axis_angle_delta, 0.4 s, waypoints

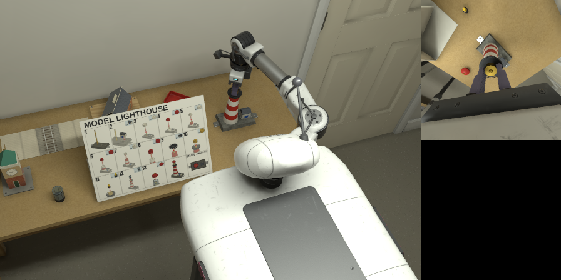R 768 -198 187, 0 0 -100, 83 -56 0, 24. Base. Camera -363 426 1548, 55 -27 -79, -35 -94 7

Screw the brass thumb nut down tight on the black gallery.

position: 0.0 0.0 -0.2; rotation: 0.00 0.00 -1.00 51.0; gripper: 1.4
base: 0.0 0.0 0.0
